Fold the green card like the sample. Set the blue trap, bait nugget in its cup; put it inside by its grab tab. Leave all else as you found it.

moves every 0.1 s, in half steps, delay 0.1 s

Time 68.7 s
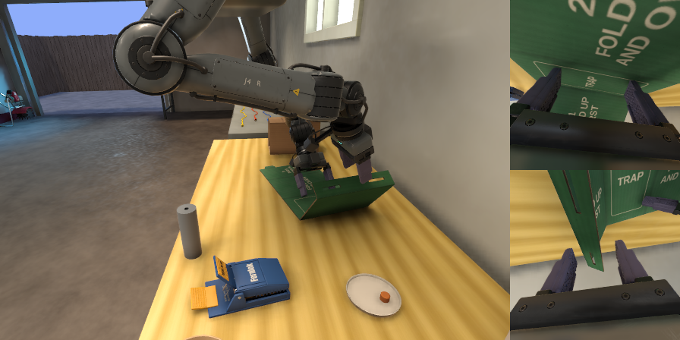C524 R564568403536588531467481592058e462501358 L551605442521574437594502534094e507509540

R513468546504464493500 L500470542501464509500
R501488578504462493500 L500484554500462508500
R495500597504462493500e534528519 L497494564500464508460
R494504601505464491500e534528527 L496498566501464509469
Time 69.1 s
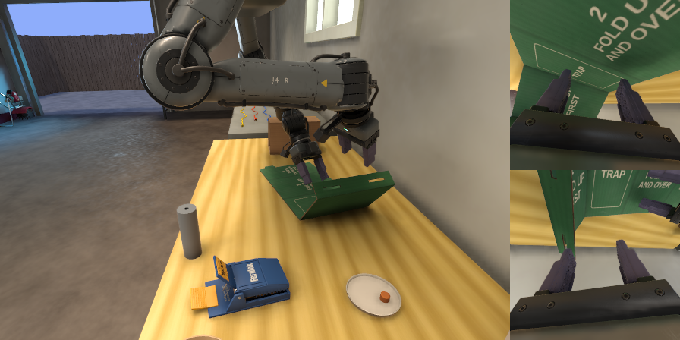C524 R567562412532585541445481581061e472506353 L551599450531576443583507555067e498506548

R494506601505464491500e536528526 L499500565501464509500
R490508595504464493500e539526524 L499502565500464508500
R484514591504464493500e537524524 L500502567500464506500
R481520588505464491500 L496502568502464507500
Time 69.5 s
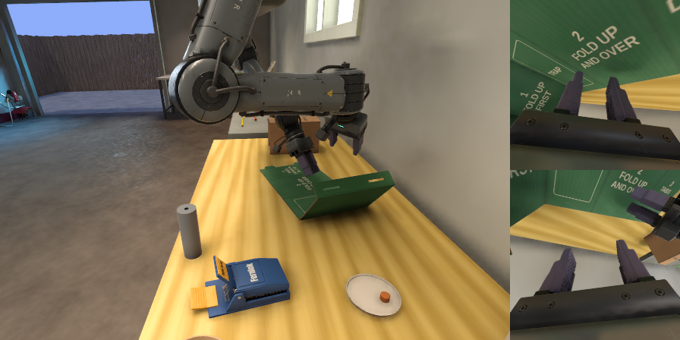C524 R565564436523582553422483560061e480512358 L550599467541579455562512578036e490503553

R474526584505464491500 L495502565501464509500
R471532581504464493500 L496502566501464509500
R466540577504464493500 L498500566501464509500
R462546574504464493500 L496500566501464509500e483482516
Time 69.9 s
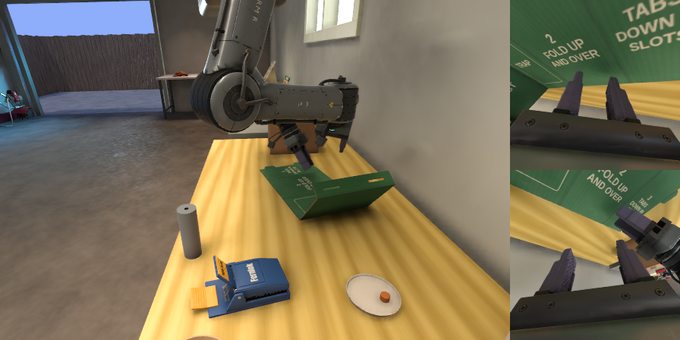C524 R560569453513579559409487539061e488516363 L550599480546582466541514590036e483499557

R457548572507464492500 L496502568501464509500e485482516
R457550571507464492500 L496500566500464506500e485482514
R455552570504464493500 L495500565500464506500
R457550571502464492500 L494502567501464509500
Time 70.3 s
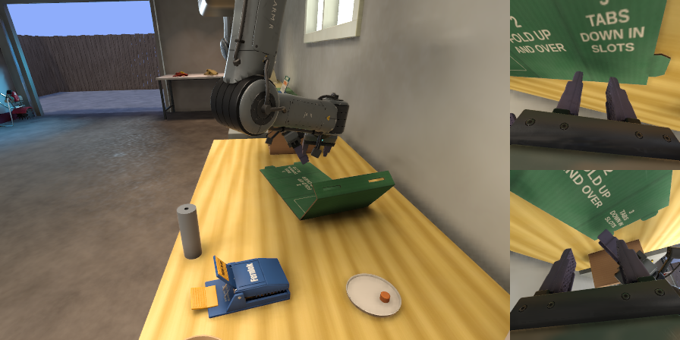C524 R551580469501576565401492512061e496519368 L549599494548585480514516598036e479495561

R455550570504464493500 L496502568501464509500
R457552566504466493500 L495500565501464509500
R463560560504472493500 L494500555502470507500
R472568550502480494500 L496500541501480504500
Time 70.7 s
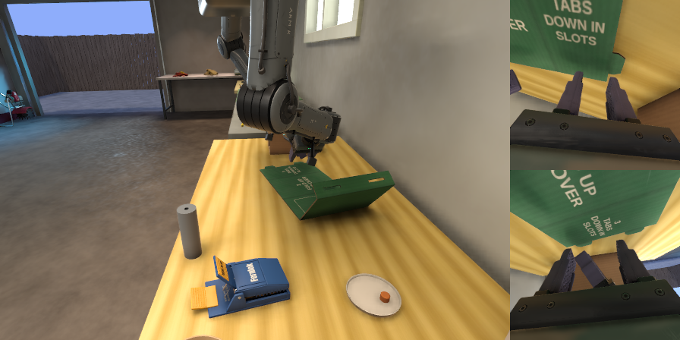C524 R540593486487575565402498482061e506521377 L548599511546589495483515597036e476492564

R484564531501490498500 L498502520499490504500
R494552513 L500500506499496502500
R499544502500500500500
R500534500
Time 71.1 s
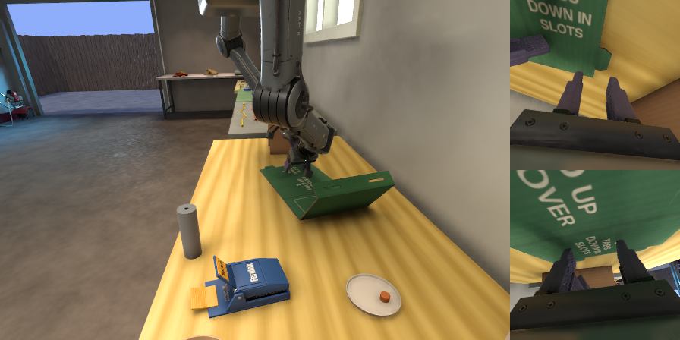C524 R537605492483574565403500475061e514521386 L547599515544590498475514596036e475490565

R499524496
R498524493
hold
hold
L500522508500496500500
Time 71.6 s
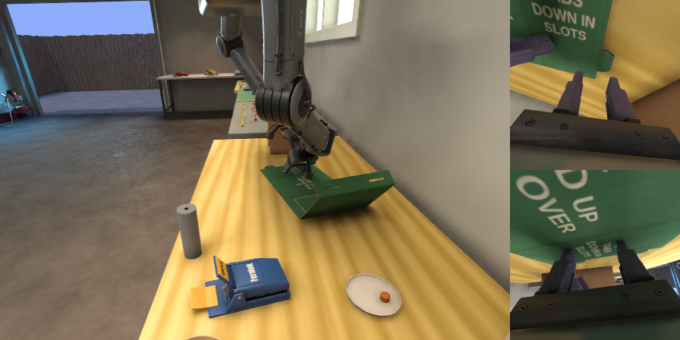C524 R538606493483573566403500475061e515521388 L547599514544590498475514596036e475490564

L502544515500492500500
L501542509500492500500
L501528498
L501514490
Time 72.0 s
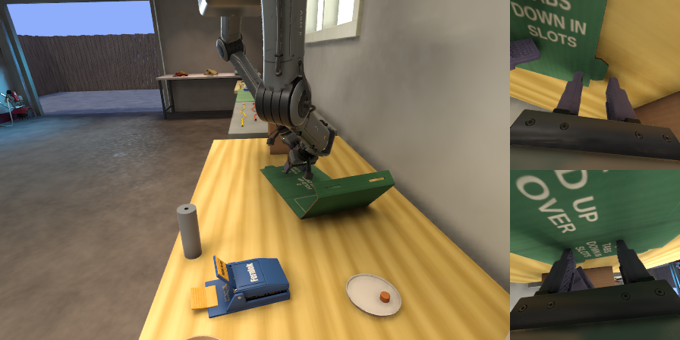C524 R538606493483573566403500475061e515521388 L548606516544590500471514595036e476494561

L503506484
L505506476
L507504471
L507498471494502498500
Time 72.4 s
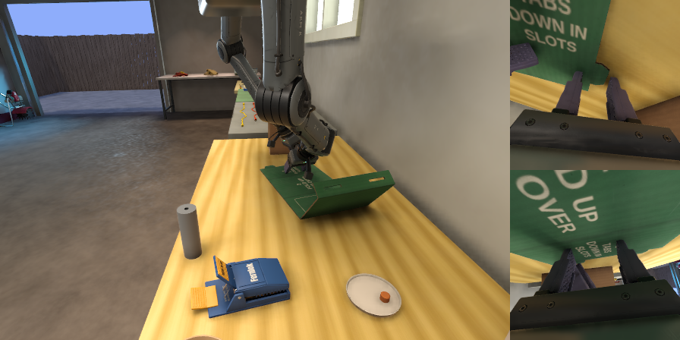C524 R538606493483573566403500475061e515521388 L548607516544590502470512595037e476496559

L505492478490502497500
L505486478489502496500e503490511
L505482476487502496500
L505484476487500496500
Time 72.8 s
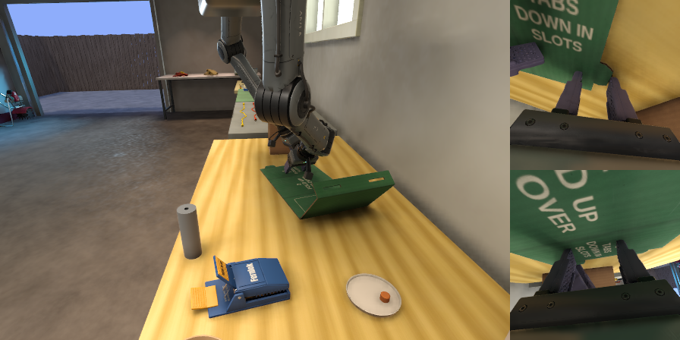C524 R538606493483573566403500475061e515521387 L548606514544590501471514595038e476496560

L503486476487500496500
L504490474487502496500
L504496474487502496500
L504502474487500496500
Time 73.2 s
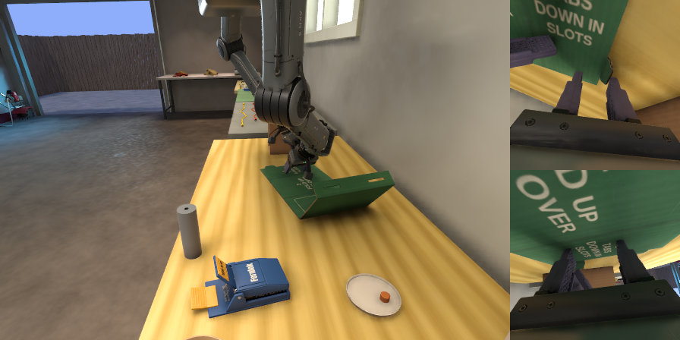C524 R538606493484573566403500476061e515521387 L549603513546589495471520594037e476493562

L503508476487500496500
L503514478
L500520485
L500522494
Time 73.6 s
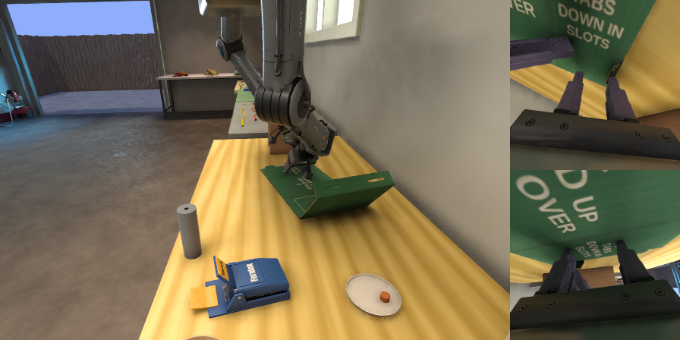C524 R538606493483573566403500476061e515521388 L550602508548587488472528592035e475494561

L502516494
L501508498
L499500502
L497484510506500502500
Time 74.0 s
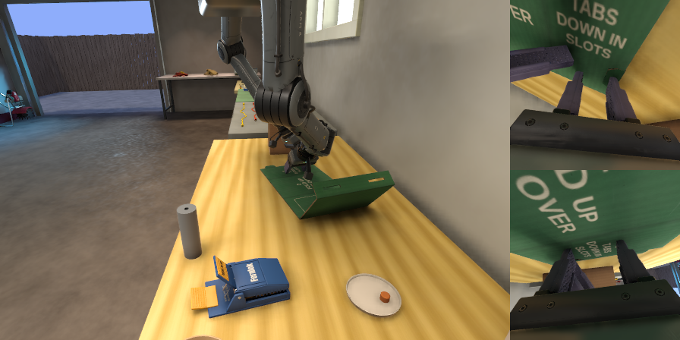C524 R538606493483573566403500476061e515521388 L550605507548587488472528592036e476496559

L492468519511500504500
L475474526515500505500
L460488527517500505500
L448500513
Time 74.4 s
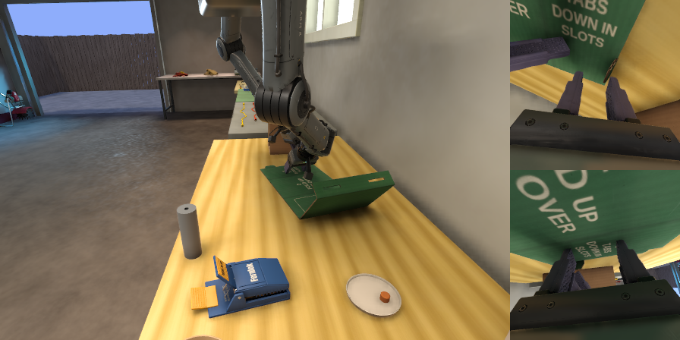C524 R538606493483573566403500476061e514521387 L548601510546589495471520594036e475493562

L440506496504500501500
L421512484e476496497
L404514479502500501500
L399516481
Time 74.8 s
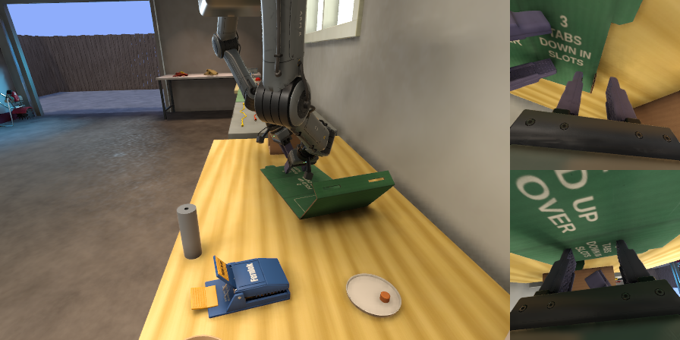C524 R538606493483573566403500476061e515521388 L535602511544590499471515594036e470491563

L408518480502500501500
L444522485
L479526487
L500518487
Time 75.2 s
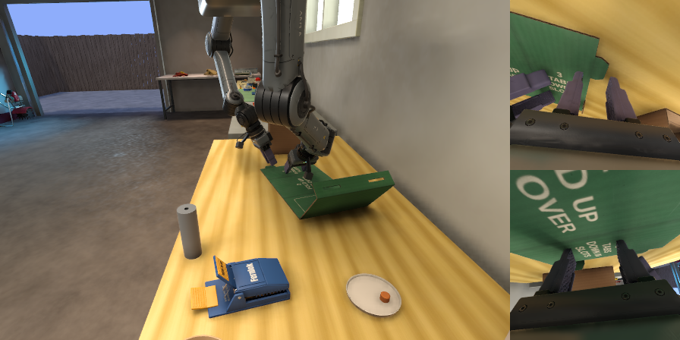C524 R538606493484573566403500475061e515521388 L516606507544590500471514595036e463492560

L503506484
L505506478
L506504473
L506498475494502498500
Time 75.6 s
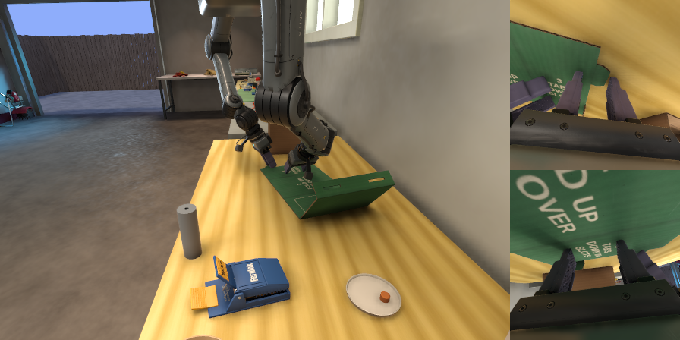C524 R538606493483573566403500475061e515521387 L516607506544590502471512595038e463494557

L505492478490502497500
L505486478489500496500
L506484479487500496500
L506484479487500496500
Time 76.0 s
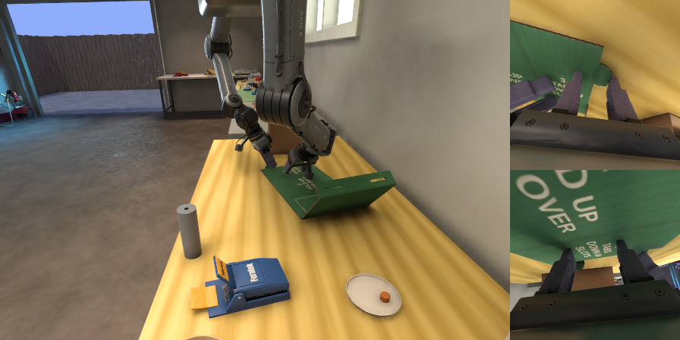C524 R538606493483573566403500474061e515521387 L516606504544590501471514595038e462494558

L507486477487500496500
L507490477485500495500
L507494477485502495500
L508500475487502496500
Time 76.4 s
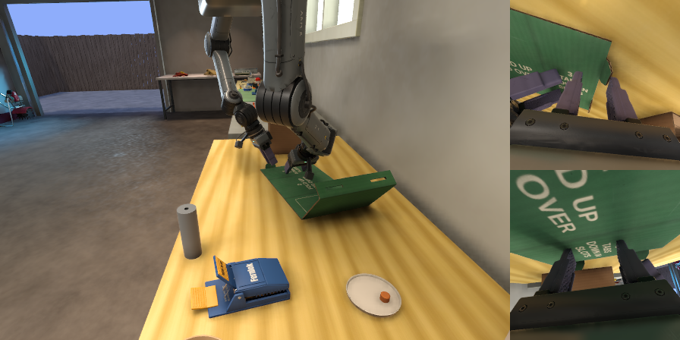C524 R538606493483573566403500474061e515521387 L517603503546589495471521593037e462491560

L508506475489500496500
L506514479
L505520485
L502522494
